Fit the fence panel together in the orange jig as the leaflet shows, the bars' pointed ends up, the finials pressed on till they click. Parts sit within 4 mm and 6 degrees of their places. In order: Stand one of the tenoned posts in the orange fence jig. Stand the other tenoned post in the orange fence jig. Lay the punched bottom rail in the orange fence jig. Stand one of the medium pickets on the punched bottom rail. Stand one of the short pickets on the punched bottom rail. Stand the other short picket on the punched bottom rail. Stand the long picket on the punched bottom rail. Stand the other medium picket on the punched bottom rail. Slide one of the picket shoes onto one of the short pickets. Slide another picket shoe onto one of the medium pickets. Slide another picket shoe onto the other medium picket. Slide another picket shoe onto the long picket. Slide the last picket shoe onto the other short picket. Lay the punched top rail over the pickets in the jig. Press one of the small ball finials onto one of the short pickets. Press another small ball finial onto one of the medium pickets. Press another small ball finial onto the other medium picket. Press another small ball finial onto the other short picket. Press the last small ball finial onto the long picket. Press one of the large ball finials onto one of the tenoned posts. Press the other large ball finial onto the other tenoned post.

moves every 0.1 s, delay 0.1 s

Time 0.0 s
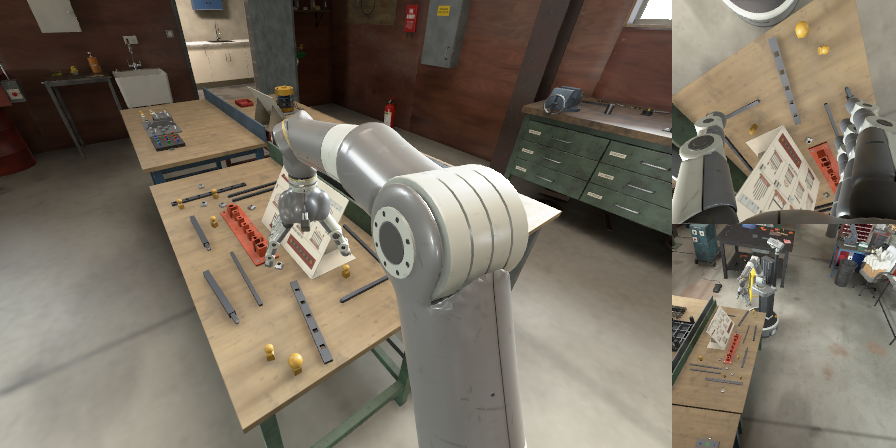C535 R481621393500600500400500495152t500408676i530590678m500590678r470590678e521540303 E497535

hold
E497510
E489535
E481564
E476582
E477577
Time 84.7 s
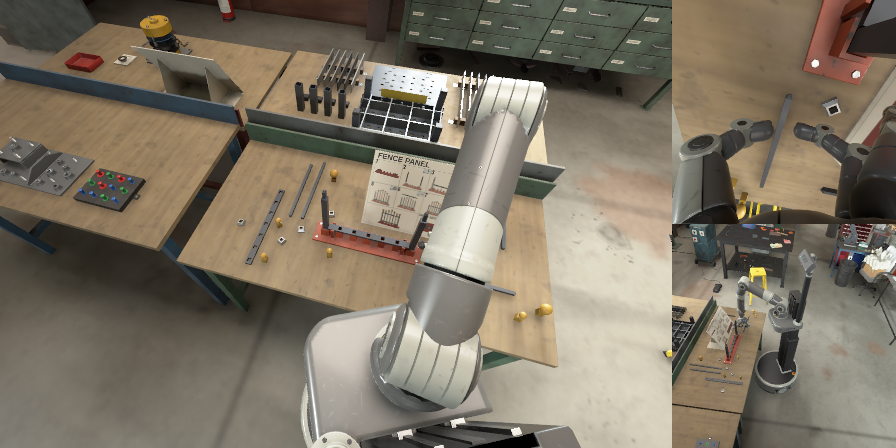C558 R590748360505600496514503599024t500475658i530624657m500522660r470625657e569582351 E490558

R500513499506510502500
R500507499504505502500
R501502500502502501500
hold
hold
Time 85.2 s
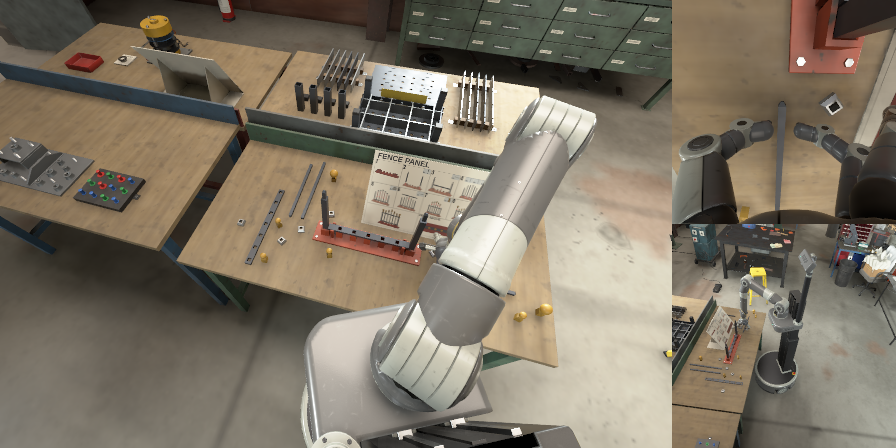C558 R590754360502600505531495595024t500475658i530624657m500522660r470625657e583587344 E490558

R499506500
R500513499
R500517499
R500517500
R499515500
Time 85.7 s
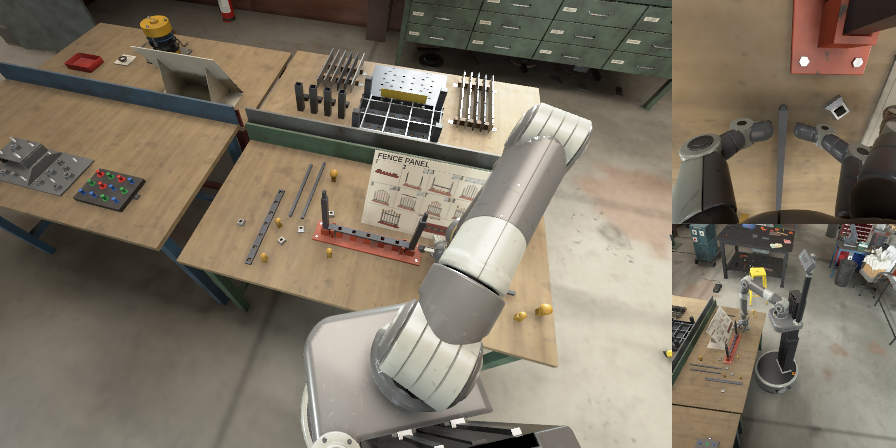C558 R590758360502600505531495595024t500475658i530624657m500522660r470625657e585591345 E490558

R499512499
R500507499
hold
hold
Rt500503502m500495500
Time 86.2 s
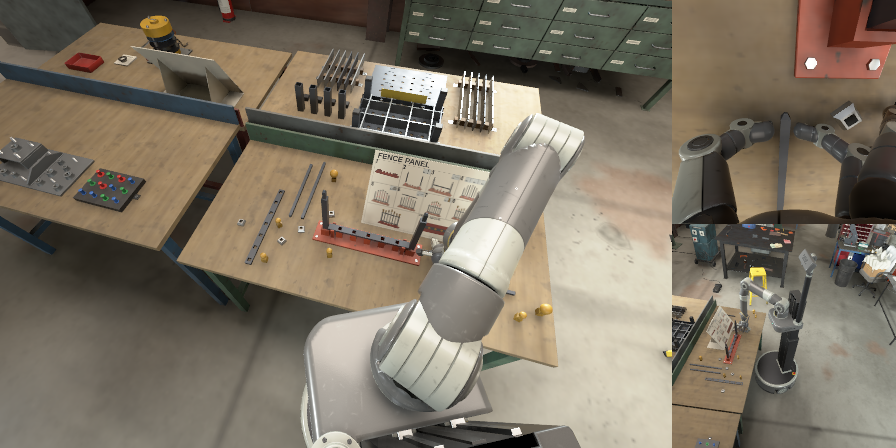C558 R590763360501600505531495595023t500476656i530624657m500522660r470625657e586596346 E490558

hold
Rt500503501m500495500
Rt500503501m500495500
Rm500495500
R500502501t500502501m500501500
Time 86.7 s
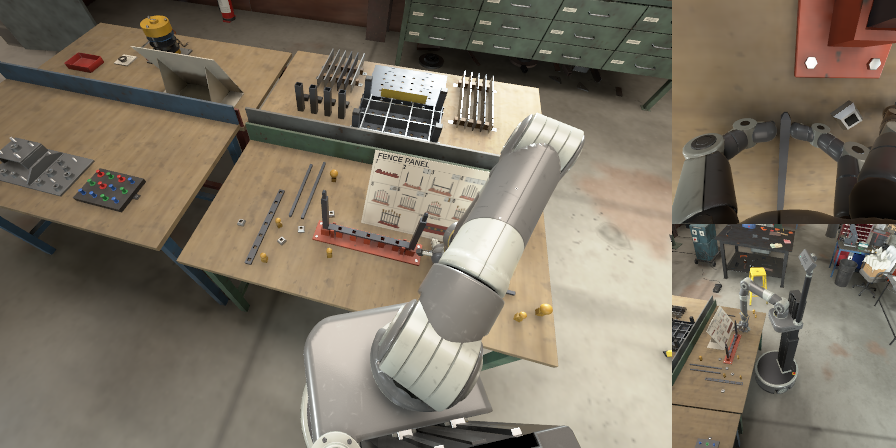C558 R590763360502600505531495595014t500479657i530624657m500516660r470625657e586596346 E490558

Rt500503501m500502500
Rt500503501
Rt500503501
Rt500501500m500496498r500499501
Rt500505497i500495505m500486493r500494505
Rt500510494i500493506m500478487r500493506
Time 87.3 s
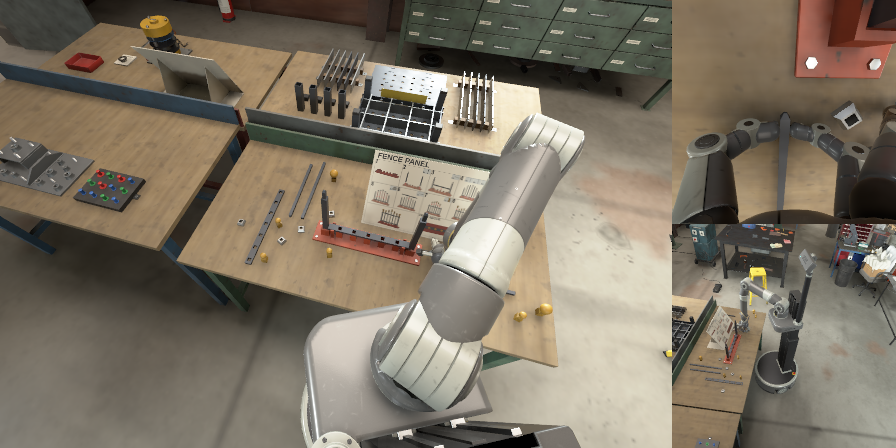C558 R590763360502600505531495595011t500483657i530624657m500517660r470625657e586596346 E490558

Rt500512493i500493506m500478486r500492506
Rt500513493i500492506m500478487r500492506
Ri500492506r500492506
Ri500492506r500492505
Ri500492505r500492505
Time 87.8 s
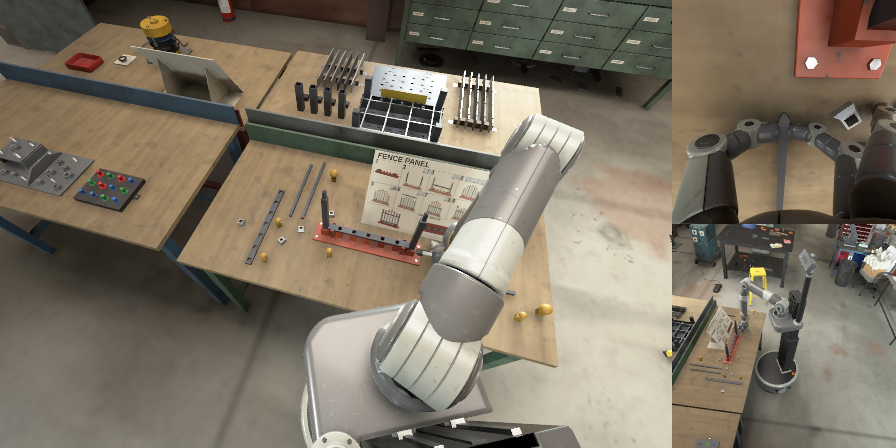C558 R590763360502600505530495595006t500484656i530615665m500513659r470614665e586596346 E490558

R500495499t500513493i500492505r500492505
R500486499500500501500i500492505r500492505
R501473499500499503500i500492505r500492505
R501461499500499504500i500492504r500492505
R502452500501500505500r500492504
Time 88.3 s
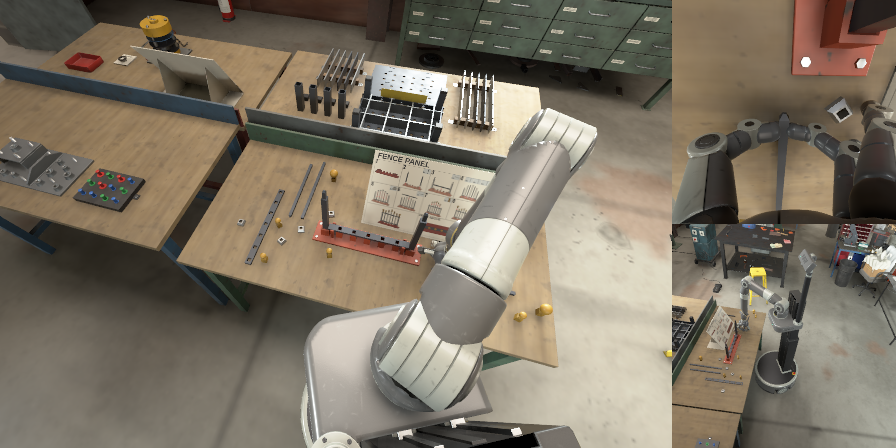C558 R590757359500600506530494595005t500484656i530605672m500513659r470604672e587590343 E490558

R502448499502500507500
R503447499502500509500i500495502
R503446499503500511500r500497501e505460464
R503446499503500513500
R502447499504500515500
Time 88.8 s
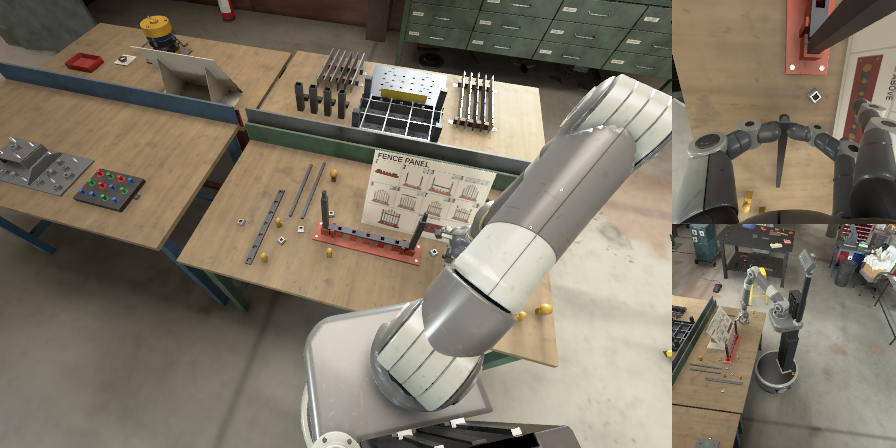C558 R591729359486598510530494595005t500484656i530596675m500513659r470596676e589566327 E490558

R503451499505500517500
R504457500505500518500
R503463500505500518500
R501468500505500518500
R501470500504500515500
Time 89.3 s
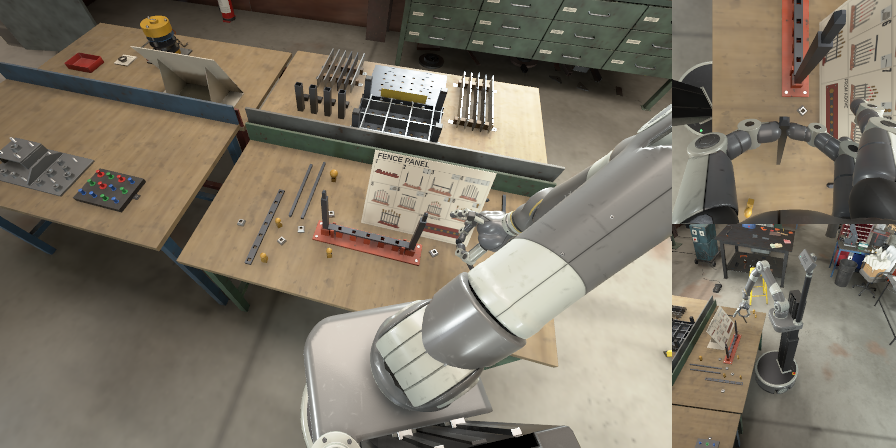C558 R592704359458589519532495595005t500484656i530595676m500513659r470594676e595556307 E490558

R502468500503501510500
R496469503502500506500
R487474505501499504500
R476480509500499504500
R465484514501499505500
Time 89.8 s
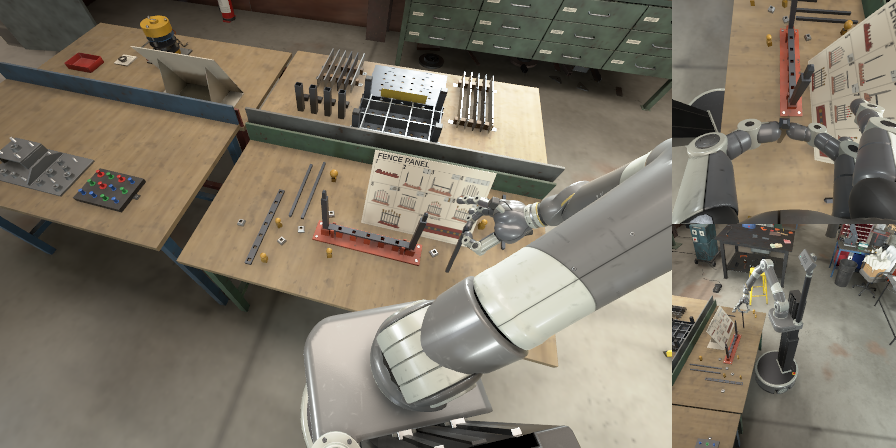C558 R590688360443579523532495594005t500484656i530595676m500513659r470594676e595552300 E490558

R458486517502498507500
R456486518502498507500
R456486518501499507500
R456486518501499507500
R456487518502498507500
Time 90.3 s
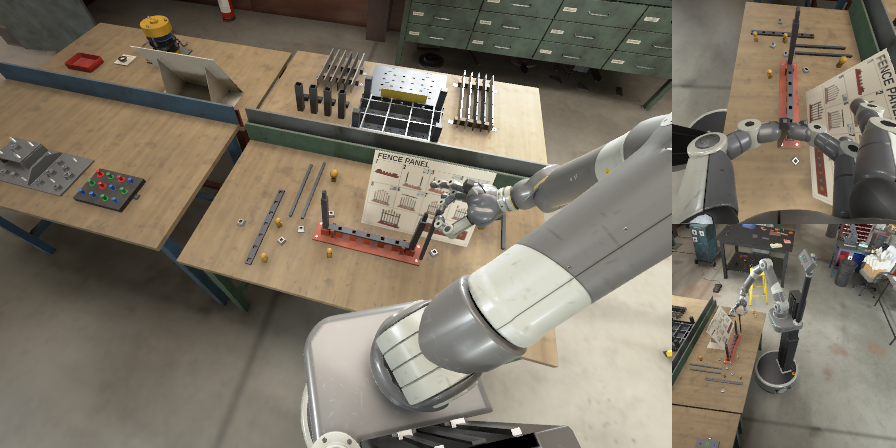C558 R567680369434572523530497595005t500484656i530595676m500513659r470594676e590549302 E490558

R456487518502498507500
R462490516502499506500
R471495514501499505500
R481500511501499504500
R488503510501500503500
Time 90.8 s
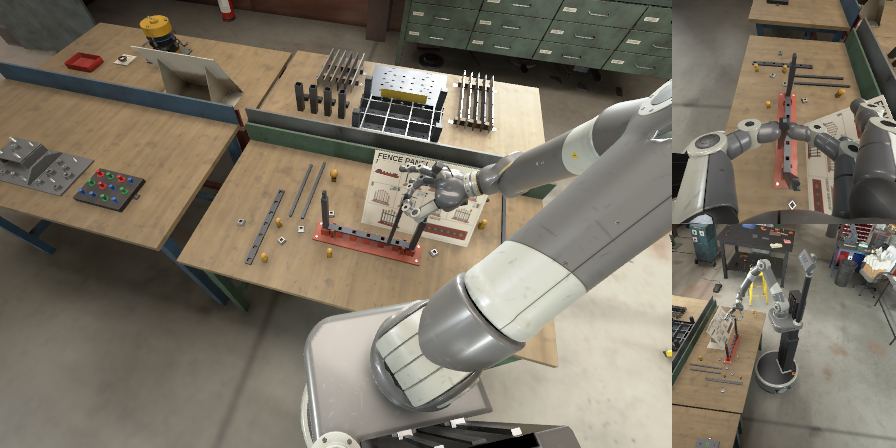C558 R546674379426563523528498596005t500484656i530595676m500513659r470594676e588549308 E490558

R492504508501500502500
R496505506
R500505504
R501504502
hold
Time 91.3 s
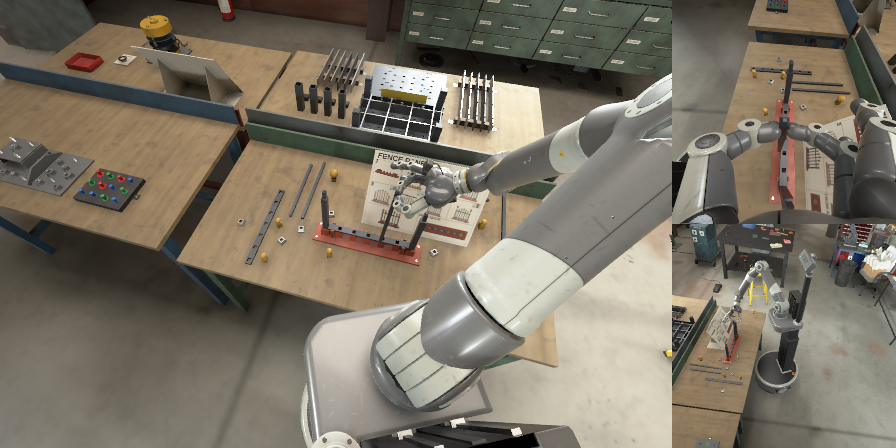C558 R542677383424561523527498596005t500484656i530595676m500513659r470594676e590554311 E490558

R500500500
hold
R500499500
hold
R500499501
R501500503
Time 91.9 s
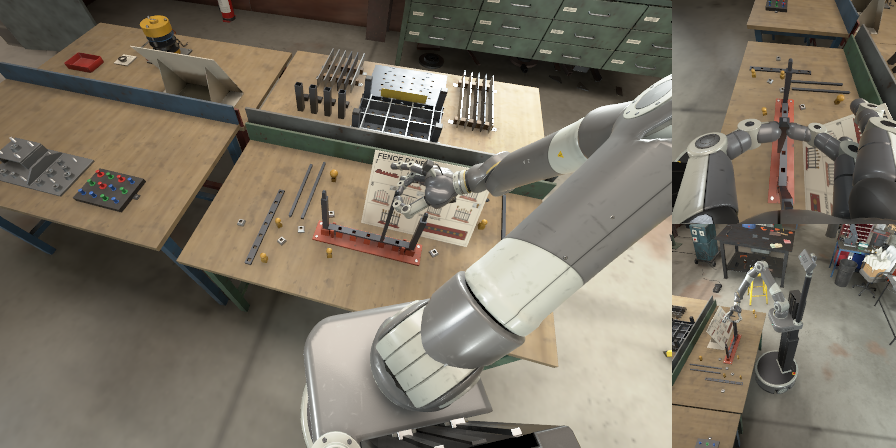C558 R542678383424561523527498596005t500484656i530595676m500513659r470594676e590554312 E490558

R503501504
R503502504
R503502504
R502501504
R502501504
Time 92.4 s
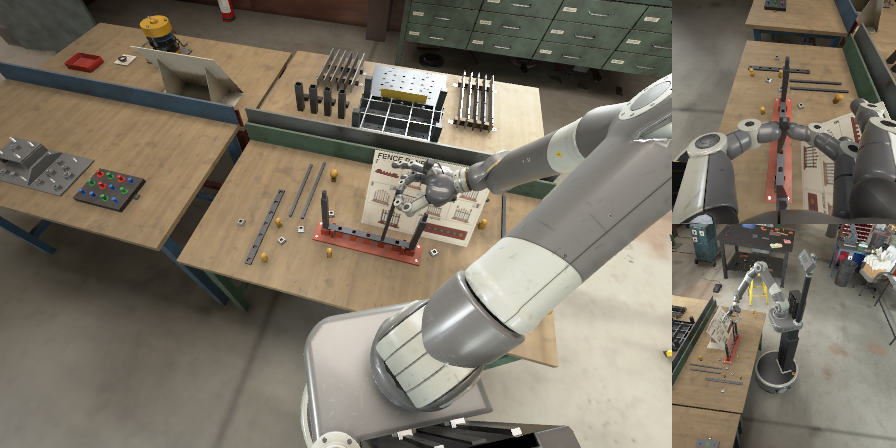C558 R543679386424561523527498596005t500484656i530595676m500513659r470594676e591556313 E490558

R503501504
R503502503
R501504502
R500505500
R500504500
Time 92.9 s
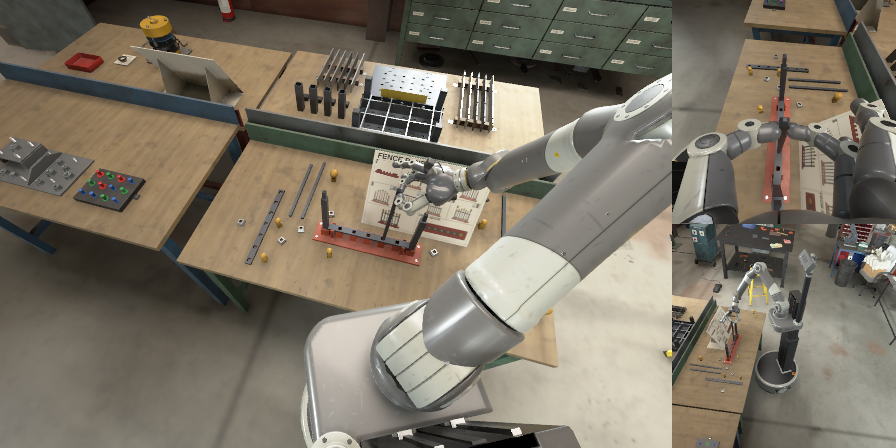C558 R544680387424560523527498596005t500484656i530595676m500513659r470594676e591557315 E490558

R500499500
hold
hold
hold
hold
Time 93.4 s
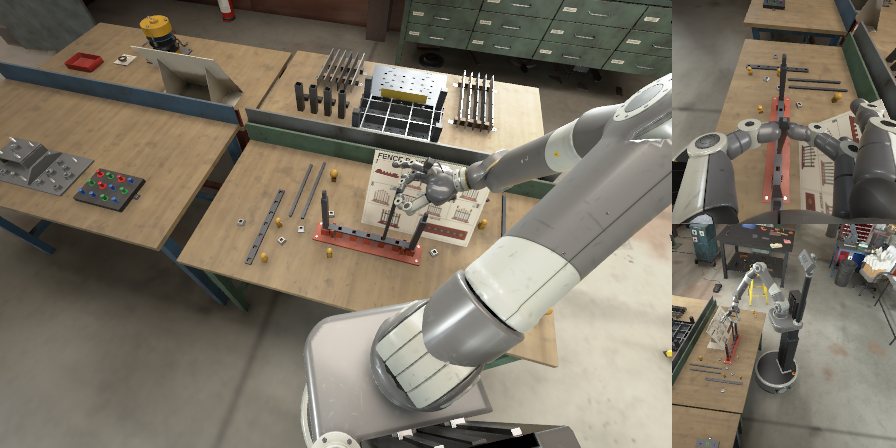C558 R544680387424561523527498596005t500484656i530595676m500513659r470594676e591557315 E490558

hold
R500498500
R500496500
R500495500
R500495499
hold
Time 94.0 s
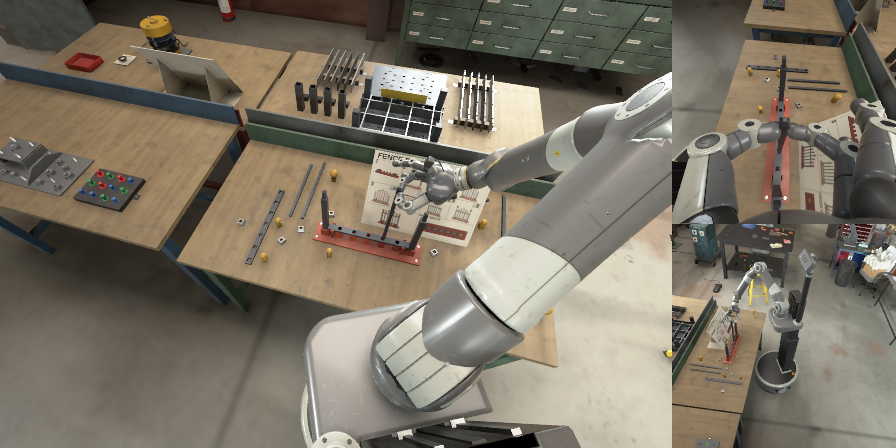C558 R544679387424561523527498596005t500484656i530595676m500513659r470594676e591557315 E490558

R500498498
R499499496
R499499494
R499499493
R498499494
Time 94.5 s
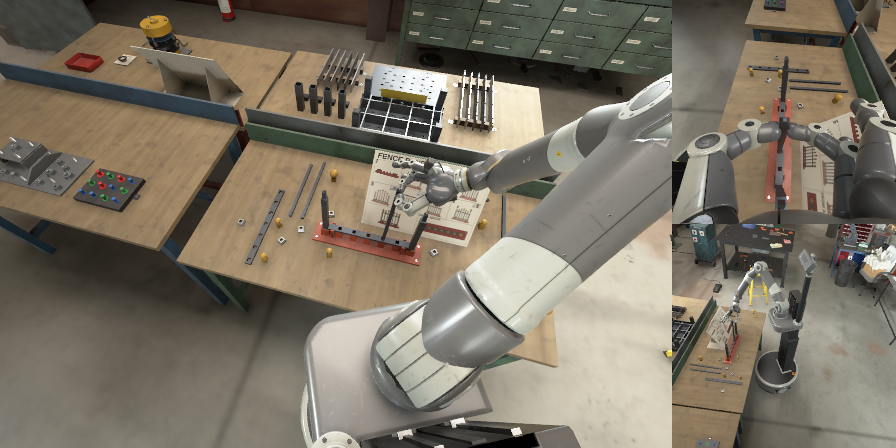C558 R543679385424561523527498596005t500484656i530595676m500513659r470594676e591556313 E490558

R498499495
hold
hold
hold
R500500500
R500500502
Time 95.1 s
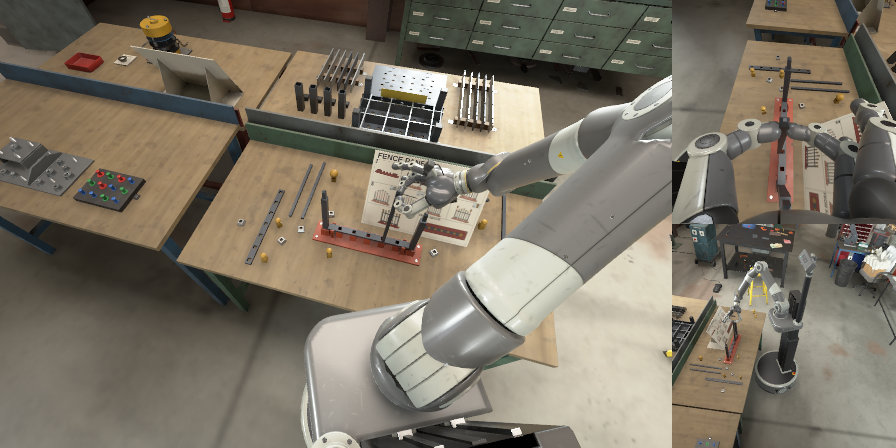C558 R543679384424561523527498596005t500484656i530595676m500513659r470594676e590555312 E490558

R501500504
R501500504
R501500504
R500499504
R500499504
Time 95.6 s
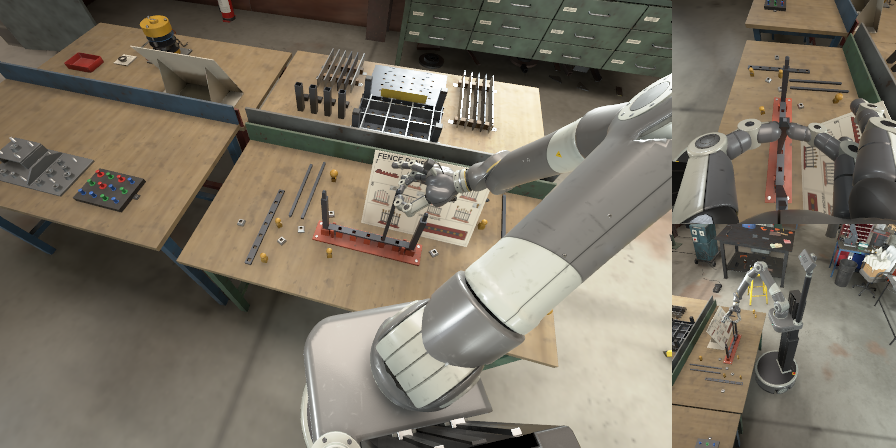C558 R543679386424561523527498596005t500484656i530595676m500513659r470594676e591556314 E490558

R501500504
R501501503
R501503501
R500505500
R500505499
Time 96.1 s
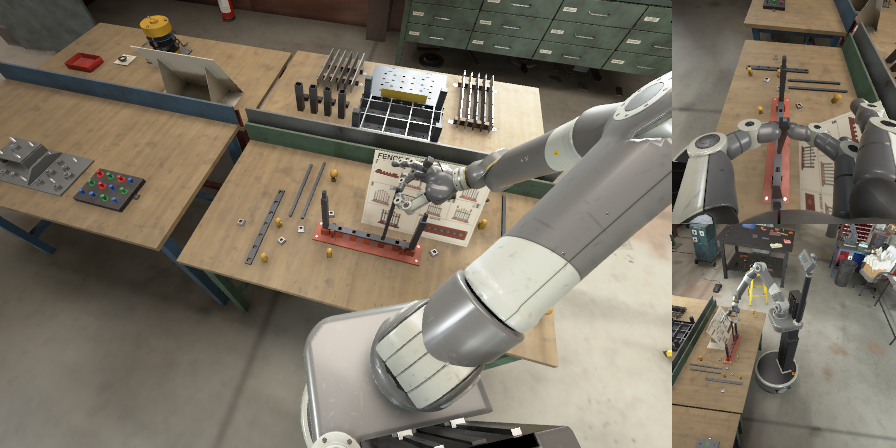C558 R543680388424561523527498596005t500484656i530595676m500513659r470594676e591557315 E490558

R499504499
R498504500500501499500
R497503500
R497503500500501498500
R497504500
